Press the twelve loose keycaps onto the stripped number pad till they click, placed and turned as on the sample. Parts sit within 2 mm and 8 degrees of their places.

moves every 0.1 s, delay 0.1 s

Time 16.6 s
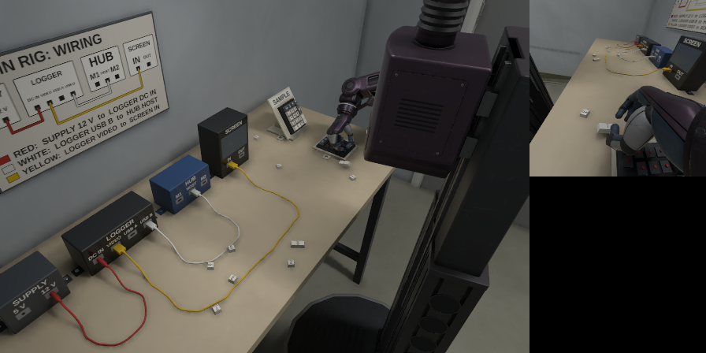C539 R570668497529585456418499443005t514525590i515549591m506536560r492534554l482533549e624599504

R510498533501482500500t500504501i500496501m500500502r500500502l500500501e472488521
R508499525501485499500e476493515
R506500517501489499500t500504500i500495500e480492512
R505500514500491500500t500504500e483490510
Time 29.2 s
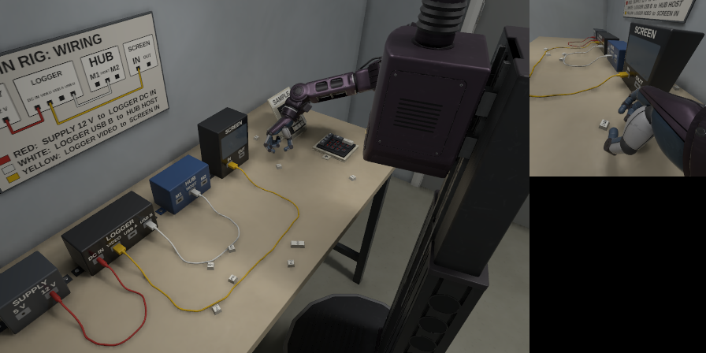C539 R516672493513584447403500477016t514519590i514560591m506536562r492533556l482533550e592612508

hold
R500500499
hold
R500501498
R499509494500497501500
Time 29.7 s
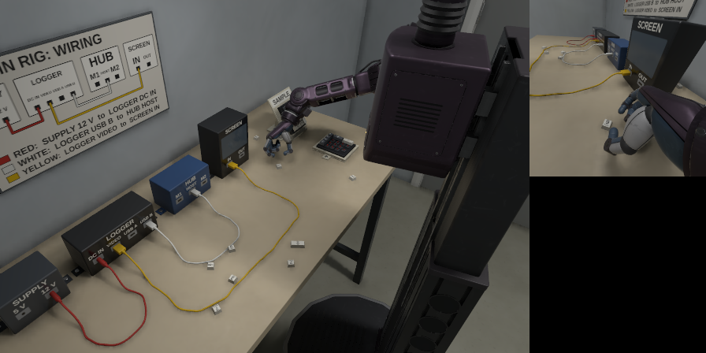C539 R516674492512584447402500478016t514519590i514560591m506536562r492533556l482533550e592613508

R498517489499495501500
R499519487499495500500
R500515489
R501509493
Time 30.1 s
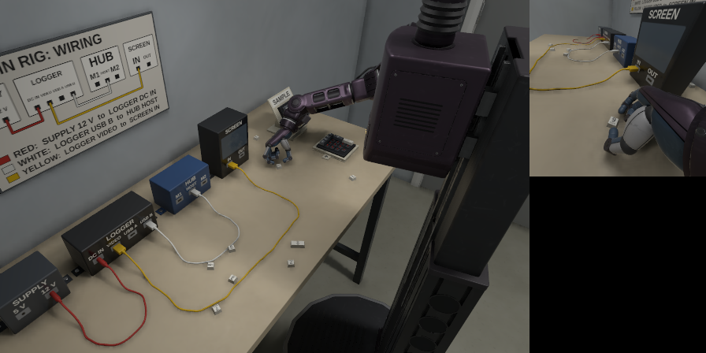C539 R516681488515583447404500473016t514519590i514560591m506536562r492533556l482533550e589618505

hold
hold
hold
Rt501504500i501495500
hold
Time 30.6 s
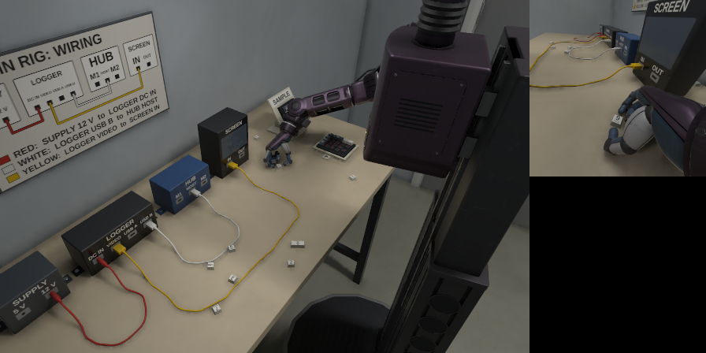C539 R516682487515583447404500473015t514520590i514559591m506536562r492533556l482533550e589618504

Ri500495500
Rt500502500i500495500
Rt500502500i500495500
Rt500502500i501495500
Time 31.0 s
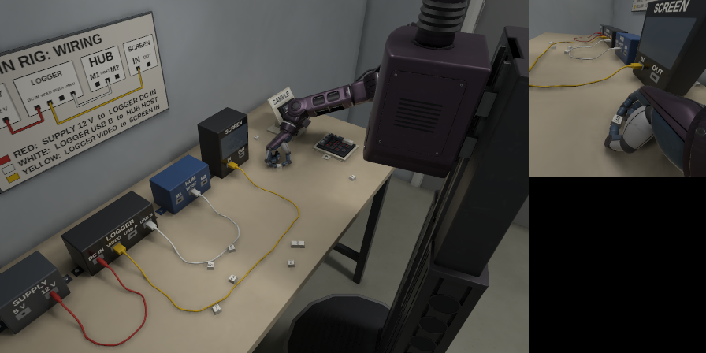C539 R516682487515583447404500473008t515524590i515553591m506536562r492533556l482533550e589618504

Rt500503500i501495500
Rt500503500i500497500
Rt500500499i500499499r500500499
Rm500500499l500500499
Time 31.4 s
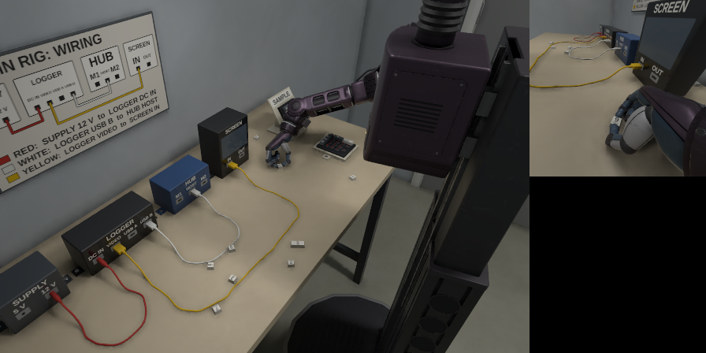C539 R516682487515583447404500473006t515525591i515550592m506536562r492533555l482533550e589618504

Rr500501498
Rt500501500m500500498
hold
hold
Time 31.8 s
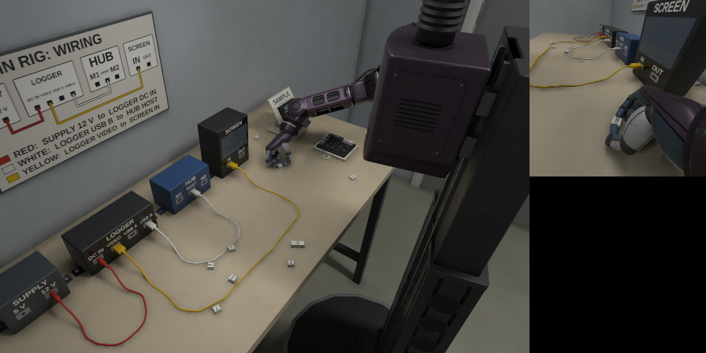C539 R516682487515583447404500473006t515524590i515550591m506536560r492534554l482533549e589618504

R500486499
R503473501500502500500
R514467509500508500500
R528470518500515500500
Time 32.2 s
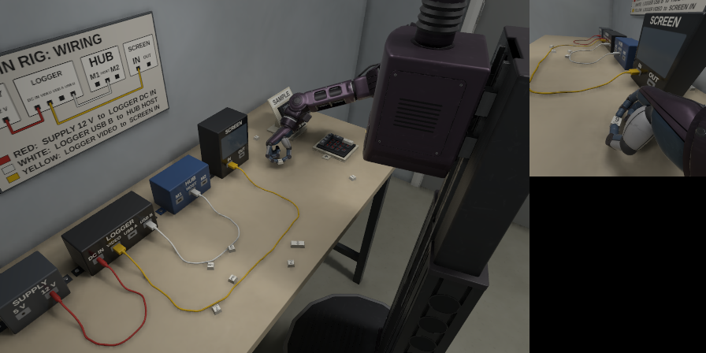C539 R518674489513584447403500477006t515525591i515550591m506536560r492534554l482533549e594613508

R538480524500520500500e546456514
R542490526500522500500
R539497525500522500500
R534499522500520500500i500498500
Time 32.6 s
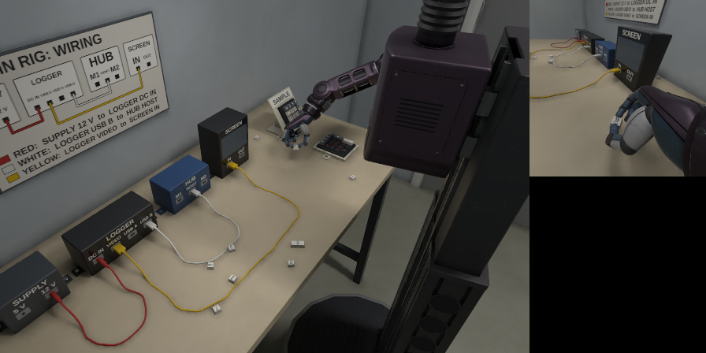C539 R531669497499584445400500501006t515525591i515550591m506536560r492534554l482533549e607600511

R529499519500517500500
R528500517500515500500e525488492
R528500517500515500500e530498485
R530500518499516500500e534505479
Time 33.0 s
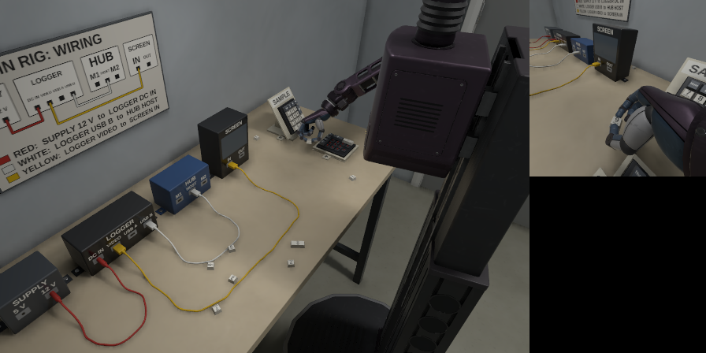C539 R543668506485584447403499526006t515525591i515550592m506536560r492534554l482533549e621590509

R535499522500519500500e539508472
R539499525500521500500e541512465
R538502523500520499500e536514464
R530506518500517499500e525518468
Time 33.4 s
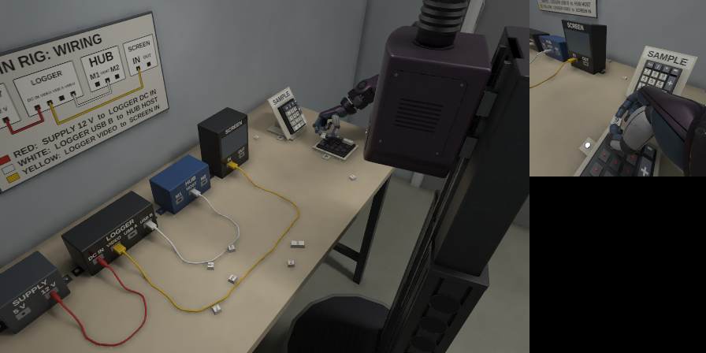C539 R555668514473583452412499547006t515525591i515550592m506536560r492534554l482533549e632593501

R518511512500511500500
R509514506500506500500
R503511502
hold
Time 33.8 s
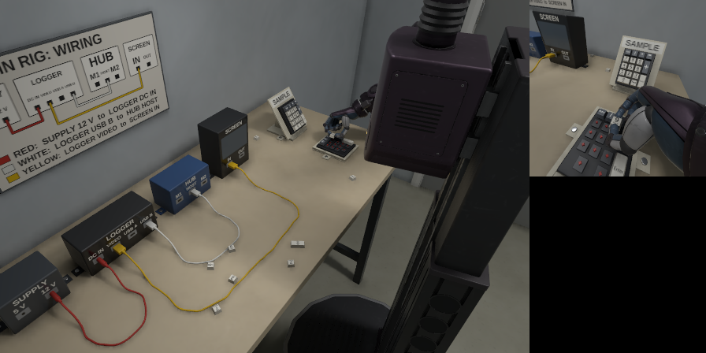C539 R562672519467583456419500559006t515525591i515550592m506536560r492534554l482533549e639599491

hold
hold
R498503501500501500500
R498505502500502500500
R499505501
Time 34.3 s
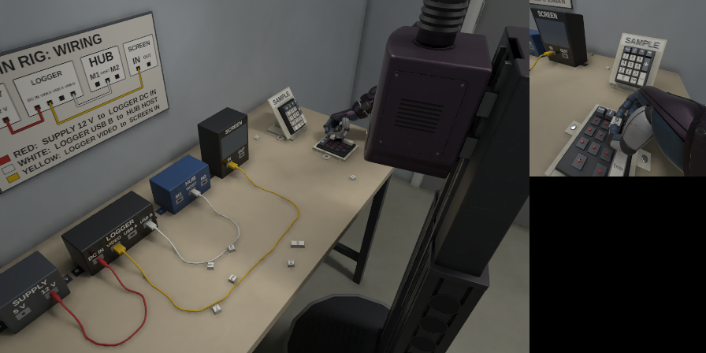C539 R562673519467583456420500559006t515525591i515550592m506536560r492534554l482533549e638600491

Ri500499499
hold
Rt500499500i500501500
Rt500496500i500503500
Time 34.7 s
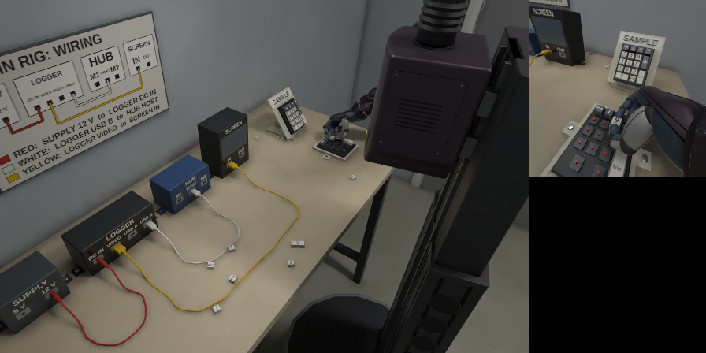C539 R562674519466583456420499561006t515525591i515550592m506536560r492534554l482533549e638602490

Rt499494500i499506501
Rt499494501i498511501m500500501r500500501l500500501
Rt499498500i498511500m500500502
Ri499510500
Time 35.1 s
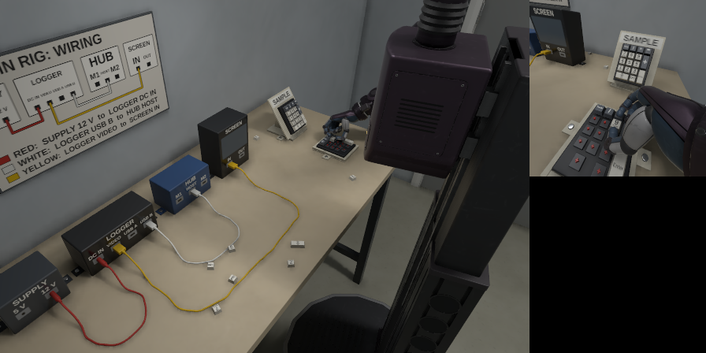C539 R562674519466583456420499560014t514519591i515554591m506536560r492534554l482533549e638602490

R499500500t500501499i499507500r500500501
R500495499499500498500
R502491497498500496500i499502501
R504492495496500495500i500498501
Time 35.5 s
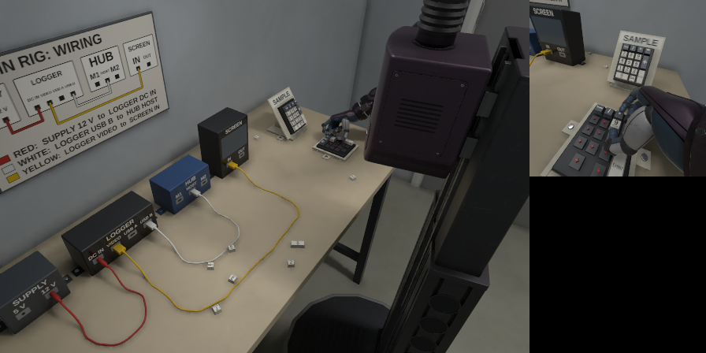C539 R563674519467583456420500561019t514519590i514564591m506536562r492534555l482533550e638601491

R505496494495500494500i500496500
R506498494495500493500i500496500e499488507
R505499494496500494500i500497500
R503499496497500496500
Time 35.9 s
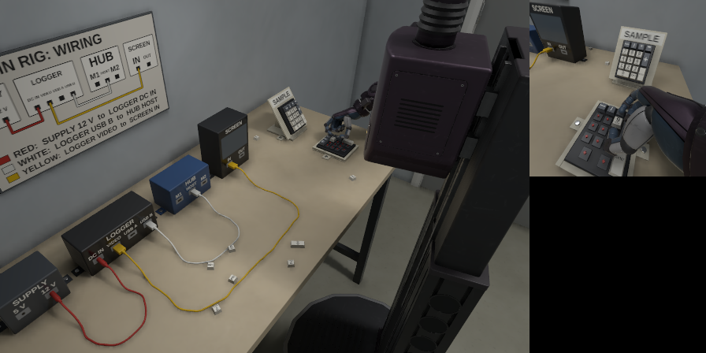C539 R565672517474583451421511560017t514519590i514561592m506536562r492534555l482533550e638593494

Ri500499500
hold
hold
R499500499
R500502498
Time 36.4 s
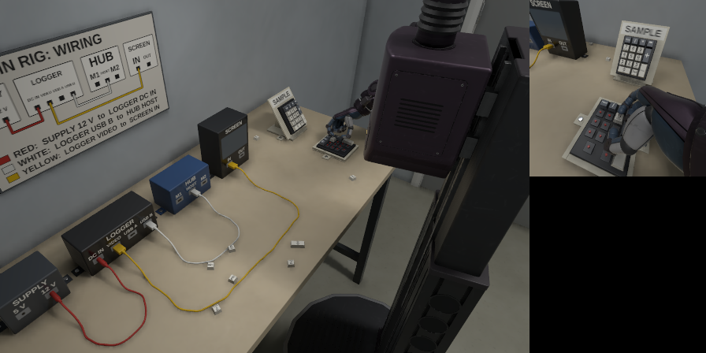C539 R566672516476583449421514560016t514519590i514559592m506536562r492534555l482533550e638592495

R503505497e503508493
R504507496e504512490
R502508496e503514490
R501509496500500500500e501511493
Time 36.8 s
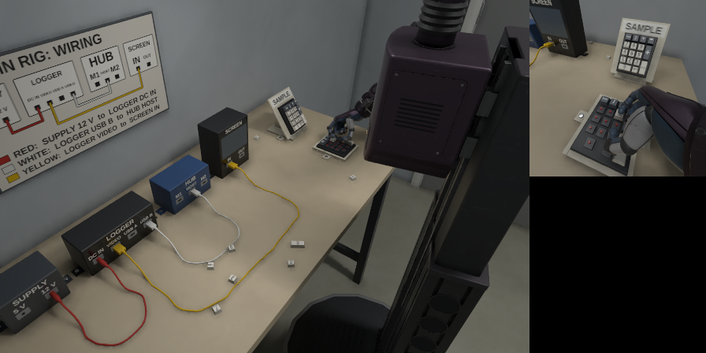C539 R567673516476583449421514560016t514519590i514559591m506536562r492534555l482533550e639595493

R500511495e499510496
R501511495
R502511494i499502503
Ri498502505
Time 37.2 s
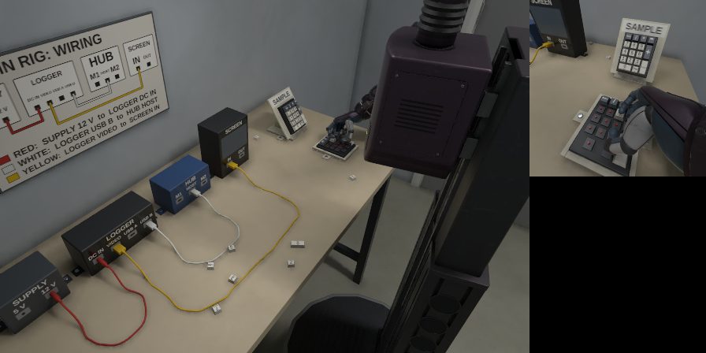C539 R567675516474583451421511561015t514519590i515558588m506536562r492534555l482533550e639598491

R502509494i498503506
hold
R502507494499499498500i497504507
R502496493502498502500i497504507e508506486
R502484489505494506500i497505507e514512473
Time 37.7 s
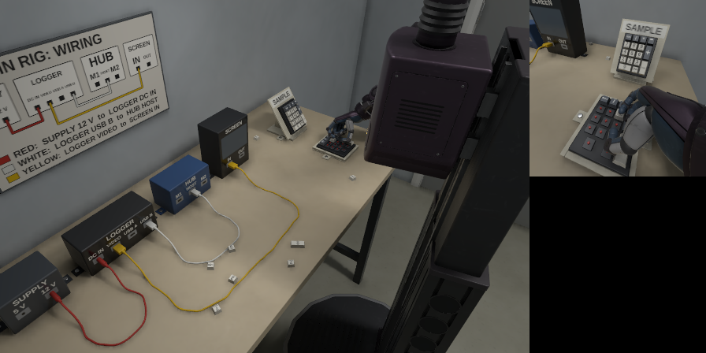C539 R567674516474583452421510560015t514519590i514558590m506536562r492534555l482533550e641598490

R500481481506485507500e511520470
R499483474505476505500i500499499e503524476
R499492470502470502500i501497496e495522488
R499497469501468500500
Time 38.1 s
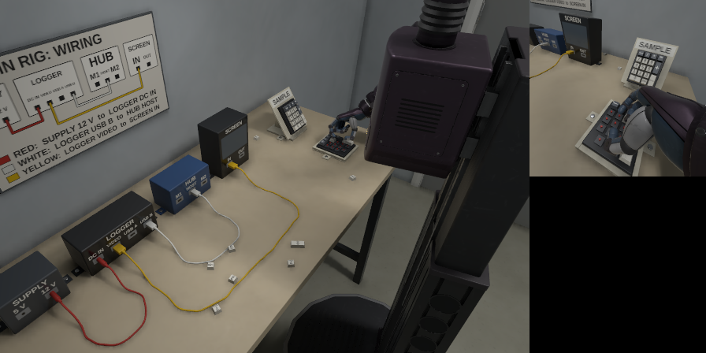C539 R568668508478585452409500542017t514519590i513561595m506536562r492534555l482533550e643606480

R498500468500467500500
R498501468500467500500
R498500468500467500500
R499500468500467499500
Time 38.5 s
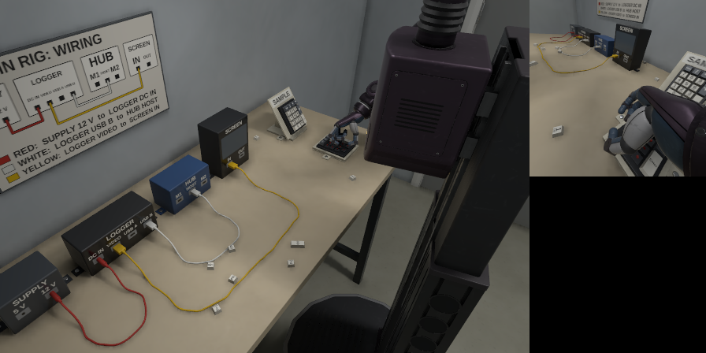C539 R568668497497585448400499505016t514519590i514560592m506536562r492534555l482533550e640607483

R499500467500467499500e485491525
R499501467500468500500e483491526
R500505470500472500500
R502509474500478500500
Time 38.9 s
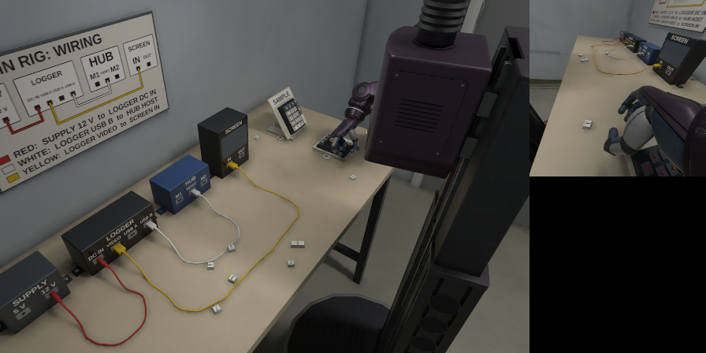C539 R569669484522586453409500458016t514519590i514560592m506536562r492534555l482533550e633604494

R503512481500488500500
R504514486500495500500
R506519488
R507523488
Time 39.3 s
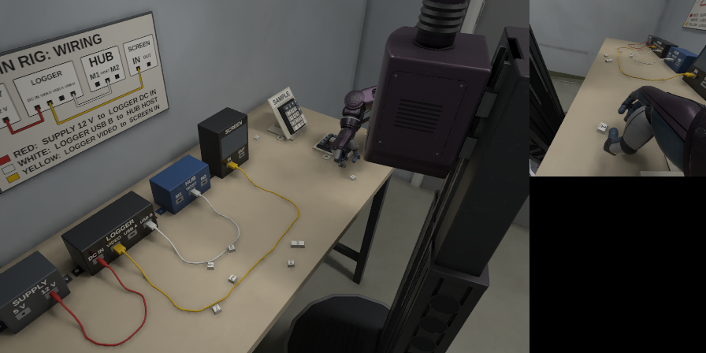C539 R570673477529586457417500444016t514519590i514560592m506536562r492534555l482533550e631606494

R507522489
R505516491
R502509495
R500504498
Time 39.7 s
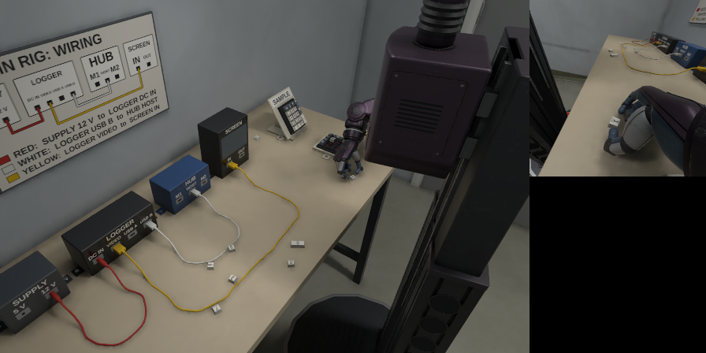C539 R573681473529586457417500444016t514519590i514560592m506536562r492534555l482533550e632611490

hold
hold
hold
Rt501504500i501495500
hold
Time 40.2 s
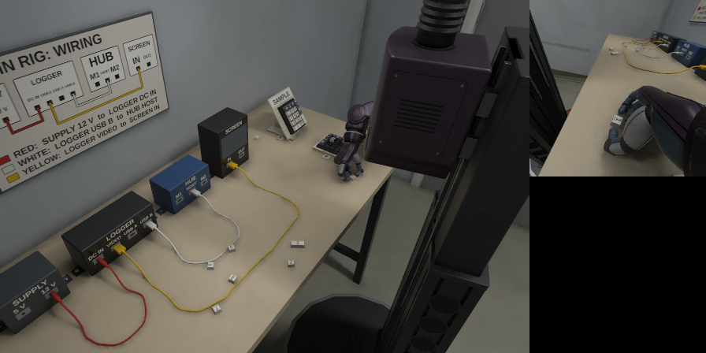C539 R573682473529586457417500444016t514519590i514559592m506536562r492534555l482533550e632611490

Ri501495500
Rt500502500i500495500
Rt500502500i500495500
Rt499498500i500495500
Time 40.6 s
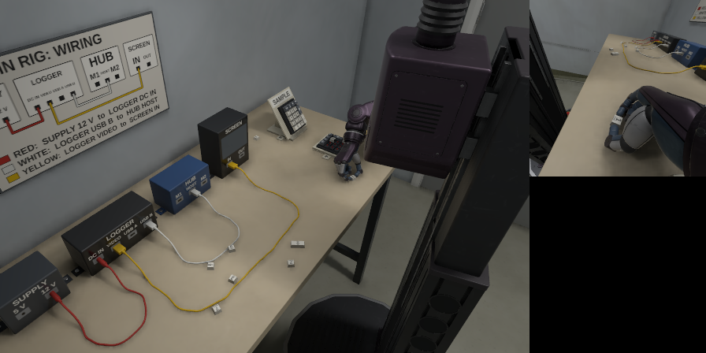C539 R573682473529586457417500444008t515524590i515552592m506536562r492534555l482533550e632611490

Ri501495500
Rt500497500i501495500
Ri501495500
Ri500495499
